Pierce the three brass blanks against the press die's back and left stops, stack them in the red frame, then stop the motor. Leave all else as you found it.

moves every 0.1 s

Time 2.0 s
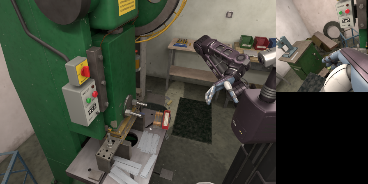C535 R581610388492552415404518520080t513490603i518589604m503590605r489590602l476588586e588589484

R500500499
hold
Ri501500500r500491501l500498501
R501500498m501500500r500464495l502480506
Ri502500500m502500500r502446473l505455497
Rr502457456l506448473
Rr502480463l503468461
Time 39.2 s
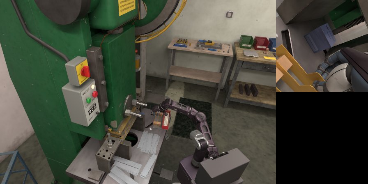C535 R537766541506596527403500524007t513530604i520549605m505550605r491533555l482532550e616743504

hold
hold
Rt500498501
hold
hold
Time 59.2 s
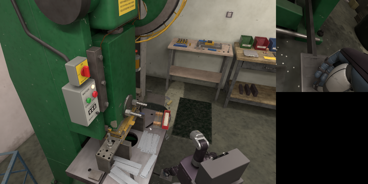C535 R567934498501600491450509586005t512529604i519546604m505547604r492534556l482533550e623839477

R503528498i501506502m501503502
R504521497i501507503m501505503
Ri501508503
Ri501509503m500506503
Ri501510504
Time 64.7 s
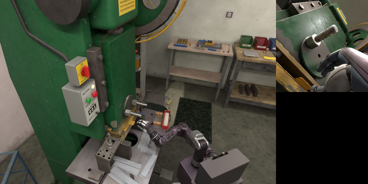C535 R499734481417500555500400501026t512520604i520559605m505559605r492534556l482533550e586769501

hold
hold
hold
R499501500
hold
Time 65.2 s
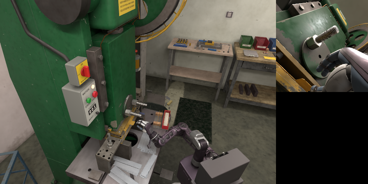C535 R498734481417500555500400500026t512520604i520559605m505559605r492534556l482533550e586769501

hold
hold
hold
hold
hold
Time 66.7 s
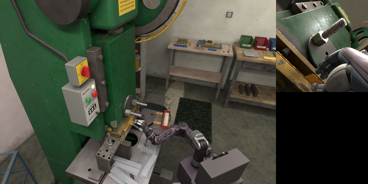C535 R491735484413500549500400500014t513525604i520553605m505551605r492534556l482533550e585766500

R492501503500500500500t500504500i500496500m500495500e498501499
Ri500496500m500495500e500500500
R498501501t500503500i500496500m500495500
Rt500504500i500496500m500495500
Ri500496500
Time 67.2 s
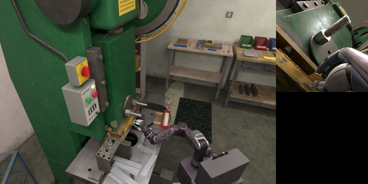C535 R489735485413500549500400500003t513530604i520547605m505544606r492534556l482533550e584767500

R500501500t500504500i500495500
R507499497t500501500
R516497494t501513495i498495497m499492495r500500499l500500499
R524495494500500499500t504526486i496489494m498486491r500500497l500500498
R529492498499500497500t506535478i496485491m498482488
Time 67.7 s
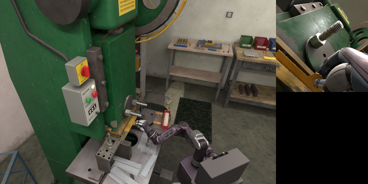C535 R495734483413500549500400500000t513534604i519542604m505542605r492534555l482533549e588766502

R536489507498499495500t505533479l501500498
R542488517498498494500t505531481i498483491r500500498l501500498
R545490524497498493500t504530481i497482490m498482488r500500498e559486516
R545493527497498493500r500500498l500500498e564488512
R544496529498498493500e566493507
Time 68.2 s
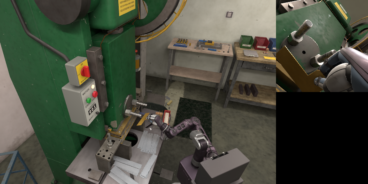C535 R518728491412512546489401504000t513535603i520544605m505541605r492534551l483533546e614760509

R544500531498498494500i496483491r500500498l500500498e568498502
R542504532498498494500
R541506534498498494500r499500498l500501498
R539510535498498495500
R538513535498498495500e556512484
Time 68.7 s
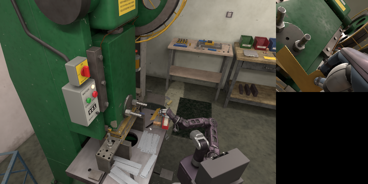C535 R542731508412523542478403507000t514536603i519544605m505541605r492534549l482534544e647763507

R538517535499498496500t503530481r500501499l500501499e551514481
R536520534499498496500
R533525534499498496500
R531528532499498497500
R527533529499498498500t502530482r500501499
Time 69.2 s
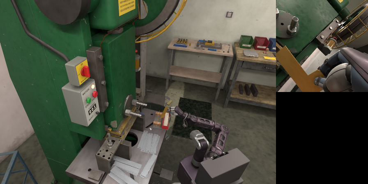C535 R561742526412529538471405508000t513536603i519544605m505541605r492534548l482535543e668773497

R522537525500498498500
R513533517
R506525509500499500500
R502514504
R500505502
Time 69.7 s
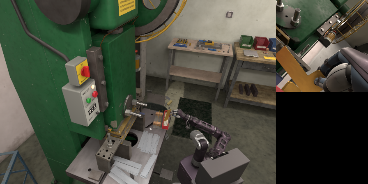C535 R569757534412531536470405507000t513536603i519544605m505541605r492535547l482535543e672787493

hold
hold
hold
R498500500
R496500500
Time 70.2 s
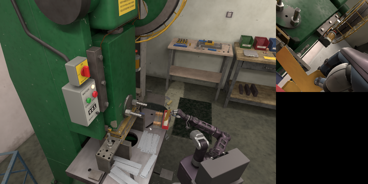C535 R569757534412531536470405507000t513536603i519544605m505541605r492535547l482535543e672787493

hold
hold
hold
hold
Rt501529482m498482487r500501500
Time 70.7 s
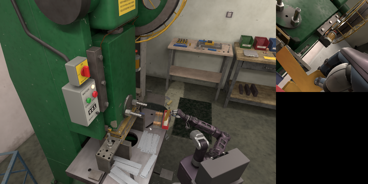C535 R568757534412531536470405507000t513536603i519544605m505541605r492535547l482535543e672787494

hold
hold
hold
hold
hold
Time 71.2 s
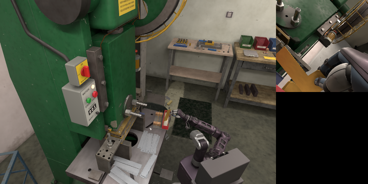C535 R568757534412531536470405507000t513536603i519544605m505542605r492536547l482535543e672787494

hold
hold
hold
hold
hold
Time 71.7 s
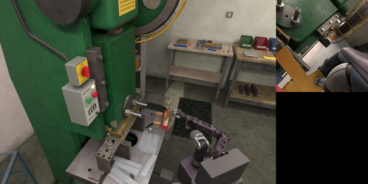C535 R568757534412531536470405507000t513536603i519544605m505542605r492536547l482535543e672787494

hold
hold
hold
hold
hold
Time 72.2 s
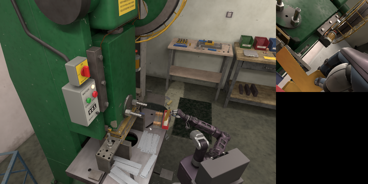C535 R568757534412531536470405507000t513536603i519544605m505542605r492536547l482535543e672787494

hold
hold
Rt500529483i496484492m498481487
hold
hold
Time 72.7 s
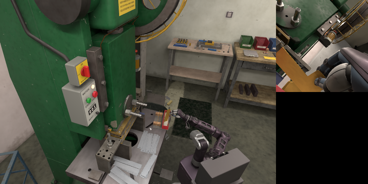C535 R568757534412531536470405507000t512535603i521543605m505542605r492536547l482535543e672787494

Ri495487493m498480486
Rt502530482i495489494m498480485
hold
Rt505529483i495493496m498479484
Rt509527484m497477483
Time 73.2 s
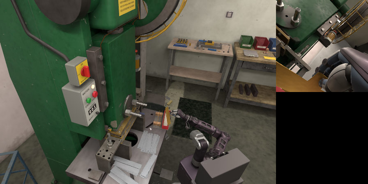C535 R568757534412531536470405507000t504538601i521539603m505544606r492536547l482535543e672787494

hold
Rt512525486i496490495m497476482
hold
R500504500504498499500
R502508500507496498500t513525486i495493496m497475481
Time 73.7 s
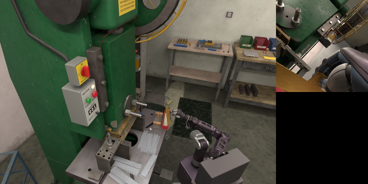C535 R569757534412530536470405505000t505538601i522540603m506544606r492536547l482535543e671788494

R501512500509495498500
R500514500509495498500t514526485i495490494
R500515500507496498500i496485492
R500514500i497482490
R499514500
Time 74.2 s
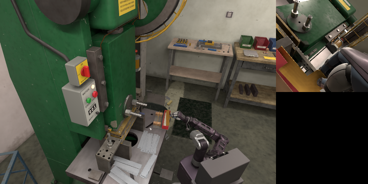C535 R570764533410528533467406491000t509537602i518544605m505543606r492536547l482535543e670796492

R498515500
R498516500
R498515500i496482491m498477482
R499509501
R499504501t504530482i496484491m498480484
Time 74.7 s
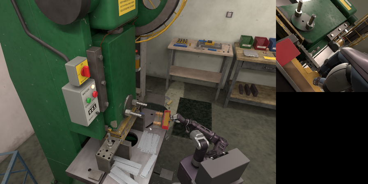C535 R570771533410528533467406491000t515534604i519543605m505540605r492536547l482535543e670801490

hold
hold
hold
Rt503531482i496486493m498481485
hold
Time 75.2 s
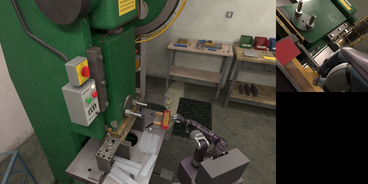C535 R570771533410528533467406491000t515534604i520542604m505540604r492536547l482535543e670802490

R499501501
hold
Rt501531481i495487493
hold
hold
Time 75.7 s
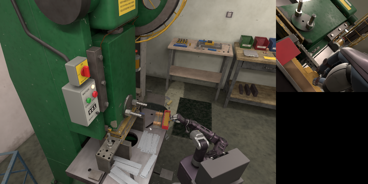C535 R570771533410528533467406491000t515534604i521542604m505540604r492536547l482535543e670802490

hold
hold
hold
Rt500528485i495490495m498484489
Rt499512495i498496498m499493496
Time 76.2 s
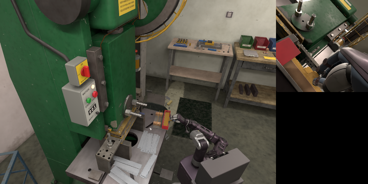C535 R570771533410528533467406491000t515534604i521543604m505540604r492536547l482535543e670802490

Rt500499500i501500500m500501500
Rt501497500i502502500m500503500
Rt501496500i502504500m502505500
hold
hold
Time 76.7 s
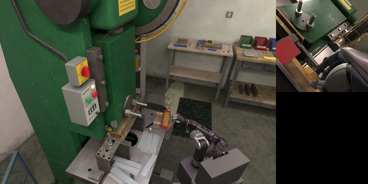C535 R570771533410529533467406491004t516529604i522546605m505544604r492536547l482535543e670801490

hold
hold
hold
hold
R500501500
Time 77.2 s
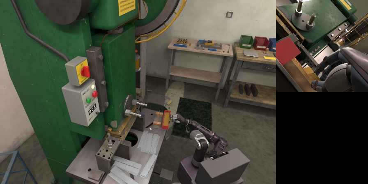C535 R570771533410529533467406491005t516528604i523547605m505545604r492536547l482535543e670801490

hold
R504500499
R509500498
R511501498
R509501498
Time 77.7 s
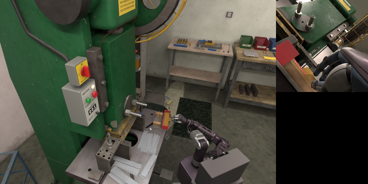C535 R573771532410529533467406491005t516528604i523547605m505545604r492536547l482535543e672801488

R510501498
R512501498t499501500i499501500m500503500r500499502l500499502
R508493502498505503500t498501500i498502500m500504500r500499503l500498504
R501482507496511507500m500504501r500497504l500499503
R495476513494514508500t498500501i499501501r500499505
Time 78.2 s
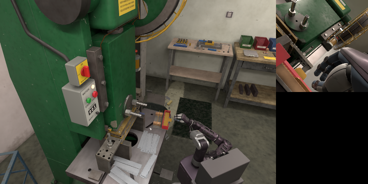C535 R578768533412525539471404496007t514529604i521549605m505548605r492534550l482533546e675802485

R491474517493515507500i499501501l500500501
R485475519492514504500t499500500l500500501
R481477520491513501500r500500502l500500501e489470521
R478481520491511497500l500500501
R476484518492509494500l500500501
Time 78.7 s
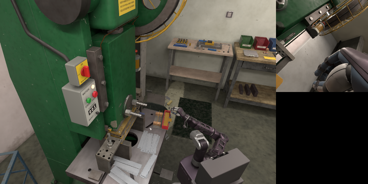C535 R571755543422528556477404516008t513529604i520550606m505549605r492534555l482533547e668790495

R473487516492508490500r500500501l501499503
R471490514492506487500
R471492511492504485500
R473494508492502484500
R476496505493501483500
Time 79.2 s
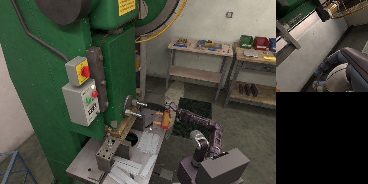C535 R557751550437552557459415533008t513529604i520550606m505549605r492534556l482532550e656769504

R477498504494500482500
R480499502495499482500
R483500500495498482500
R485501498495497482500
R486501497495497481500
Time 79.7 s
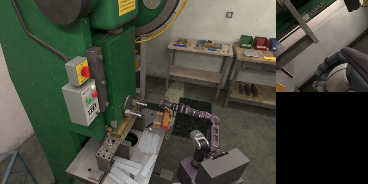C535 R548751550457575549433436539008t513529604i520550606m505549605r492534556l482532550e645750504

R488502496495496481500
R490503495495495480500
R492505494495494480500e479482496
R492506492494493479500
R493506489494492480500
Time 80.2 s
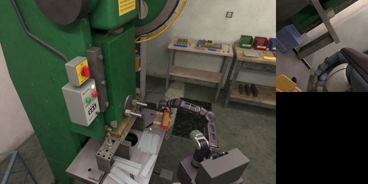C535 R545753547484591538412469536008t513529604i520550606m505549605r492534556l482532550e632740503

R494506487494492481500
R496506489494493485500
R497506492495494488500
R498506494496496492500
R497504494497497494500
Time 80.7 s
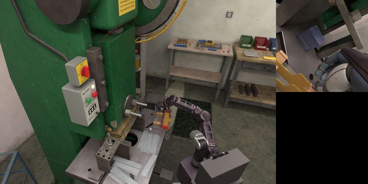C535 R544756541504596528404496526008t513529604i520550606m505549605r492534556l482532550e622737502

R498502496498498496500
R498501499
R499501501
hold
hold
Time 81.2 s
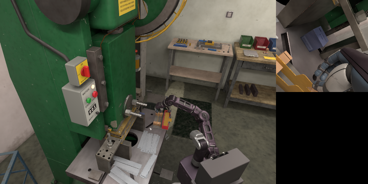C535 R543756540507596526403500524008t513529604i520550606m505549605r492534556l482532550e620737501

hold
hold
hold
hold
hold
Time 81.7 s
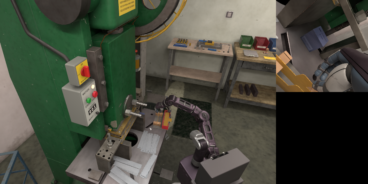C535 R543756540506596526403500524008t513529604i520550606m505549605r492534556l482532550e620737501

hold
hold
hold
hold
hold
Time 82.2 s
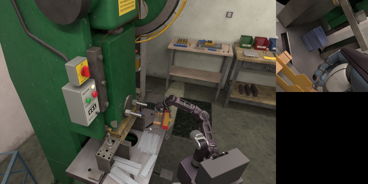C535 R543756540506596526403500524008t513529604i520550606m505549605r492534556l482532550e620737501

hold
hold
hold
hold
hold
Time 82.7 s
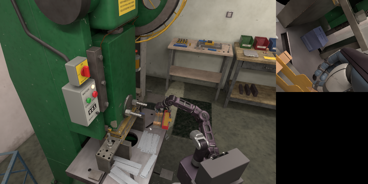C535 R543756540506596526403500524008t513529604i520550606m505549605r492534556l482532550e620737501

R498509501
R498516501
R499517501
R499515500
R498515500
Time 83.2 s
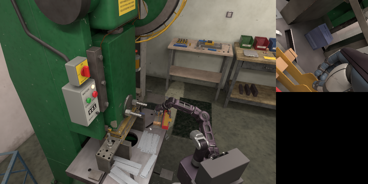C535 R543762540506596526403500524008t513529604i520550606m505549605r492534556l482532550e622740503

R499514501
R499509501
hold
hold
hold
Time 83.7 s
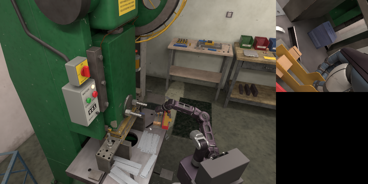C535 R543766540506596526403500524007t513530604i520550606m505549605r492534556l482532550e623741504

hold
Rt500498501
hold
hold
hold
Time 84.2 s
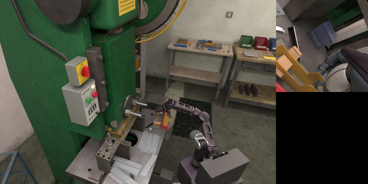C535 R543766540507596526403500524007t513529605i520550606m505549605r492534556l482532550e623741504

hold
hold
Rt500498500
hold
hold
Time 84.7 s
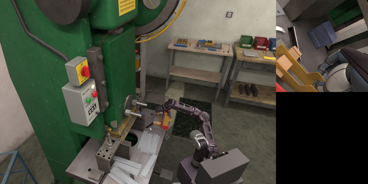C535 R543766540507596526403500524007t513529604i520550606m505549605r492534556l482532550e623741504

hold
hold
hold
hold
hold
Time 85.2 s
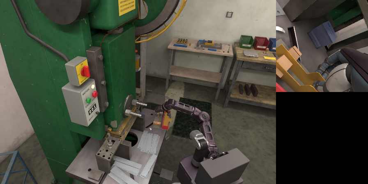C535 R543766540507596526403500524007t513530604i520550606m505549605r492534556l482532550e623741504

Rt500504500i500494500m500495500
hold
Rt500505500i500493500m500495500
Rt500504500m500496500
Rt500505499i499496499m500498499
